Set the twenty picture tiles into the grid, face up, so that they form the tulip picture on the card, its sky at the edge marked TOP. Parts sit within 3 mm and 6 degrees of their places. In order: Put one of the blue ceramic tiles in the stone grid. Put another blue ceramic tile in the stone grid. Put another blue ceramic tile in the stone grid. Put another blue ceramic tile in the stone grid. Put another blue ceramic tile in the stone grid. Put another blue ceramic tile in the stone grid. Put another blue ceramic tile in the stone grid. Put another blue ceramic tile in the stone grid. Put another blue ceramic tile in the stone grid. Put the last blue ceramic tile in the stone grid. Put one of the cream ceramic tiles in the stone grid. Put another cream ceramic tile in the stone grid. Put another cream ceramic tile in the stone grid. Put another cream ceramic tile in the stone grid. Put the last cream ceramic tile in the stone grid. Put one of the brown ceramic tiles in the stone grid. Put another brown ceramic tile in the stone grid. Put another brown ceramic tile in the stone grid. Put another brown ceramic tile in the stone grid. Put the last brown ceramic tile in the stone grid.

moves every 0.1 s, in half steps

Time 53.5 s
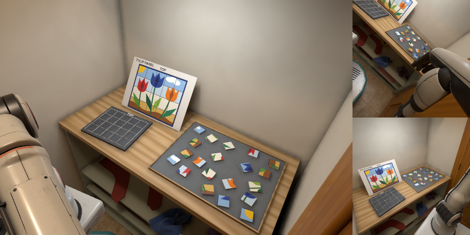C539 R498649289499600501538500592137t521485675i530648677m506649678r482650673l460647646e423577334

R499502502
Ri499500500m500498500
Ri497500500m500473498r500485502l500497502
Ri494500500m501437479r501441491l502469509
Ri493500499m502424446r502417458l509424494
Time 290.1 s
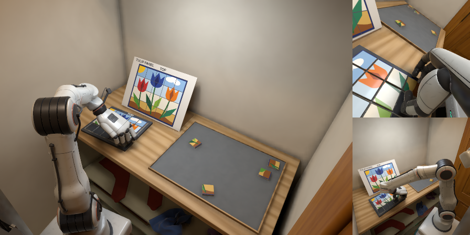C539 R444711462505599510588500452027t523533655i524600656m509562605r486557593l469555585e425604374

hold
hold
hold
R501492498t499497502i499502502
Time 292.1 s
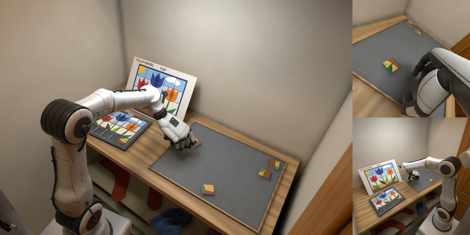C539 R515704450504599510589501454030t523530657i523602658m509562605r486557594l469555585e435603368

R606502481500500497500
R603502482
R606500481501500496500
R606500481
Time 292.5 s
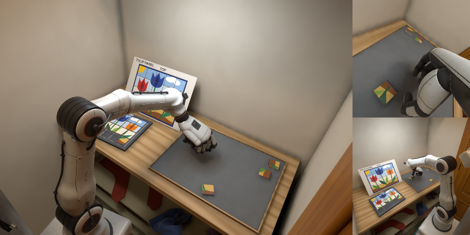C539 R538704446504599510589501455030t523530657i523602658m509562605r486557594l469555585e442604373

R606502481
R603502482501498496500
R605502480
R605502480
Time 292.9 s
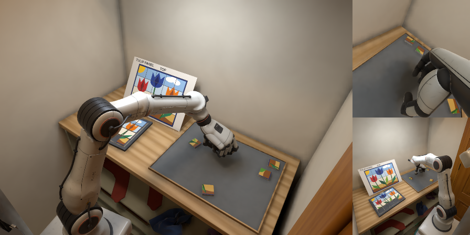C539 R561704442504599511590501456030t523530657i523602658m509562605r486557594l469555585e453608378

R606502481
R606500481
R603500482
R605502483
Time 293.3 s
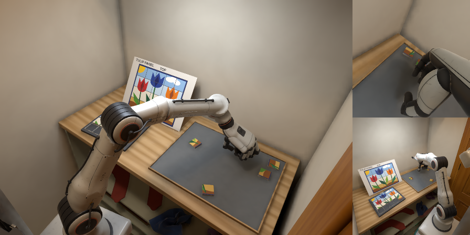C539 R581704438504599511590501456030t523530657i523602658m509562605r486557594l469555585e466615382

R606502481
R606502481501498496500
R605502480
R598502482
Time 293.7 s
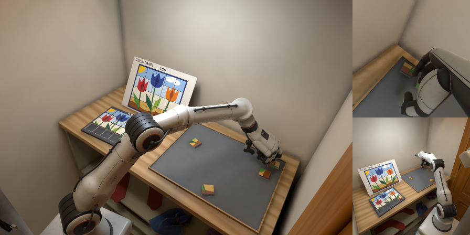C539 R607705434504599511590501456030t523530657i523602658m509562605r486557594l469555585e482626385

R588504485
R570510488
R553516492
R534516497
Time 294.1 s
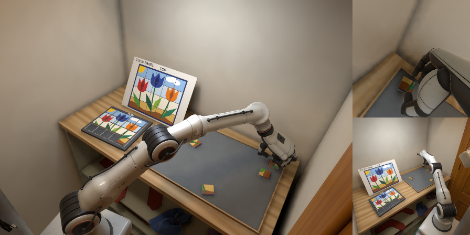C539 R622707431504599511590501456030t523530657i523602658m509562605r486557594l469555585e494640387

R517514498500500497500
R508506499
hold
hold
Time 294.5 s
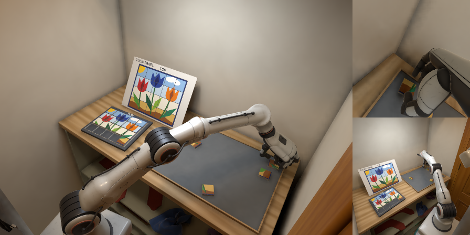C539 R623708431505599511590500457030t523530657i523602658m509562605r486557594l469555585e495643388

hold
hold
R497500500
hold
R497500500
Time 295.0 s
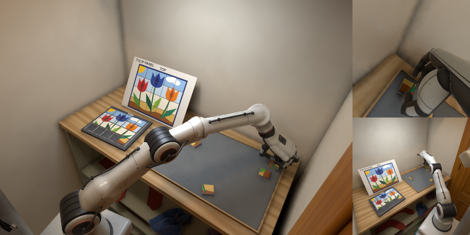C539 R623708431505599511590500456030t523530657i523602658m509562605r486557594l469555585e495642388

hold
hold
hold
R502512504
R504524508500502500500
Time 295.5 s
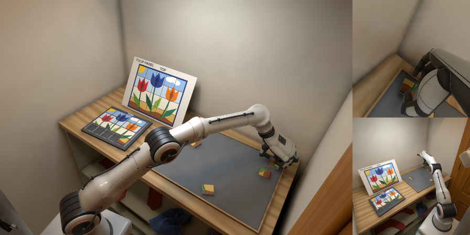C539 R623709432505599511590500456030t523530657i523602658m509562605r486557594l469555585e495643388

R502528507
R500520503
R500514500
R500512500
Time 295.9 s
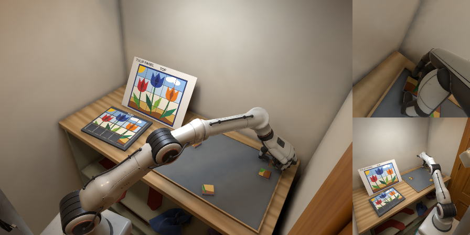C539 R624714433505599511590500456030t523530657i523602658m509562605r486557594l469555585e496645389

hold
hold
hold
Rt501506498i501495498
hold
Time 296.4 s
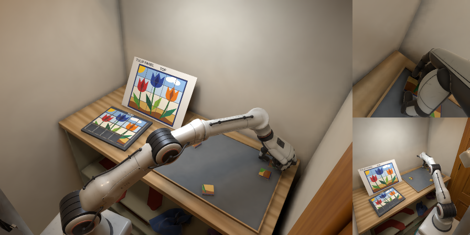C539 R624714433505599511590500456026t523533656i523599657m509562605r486557594l469555585e496645389

hold
Ri500495500
Rt499497501i500499500
Rt500500501i501497499m500500498r500500498l501500498
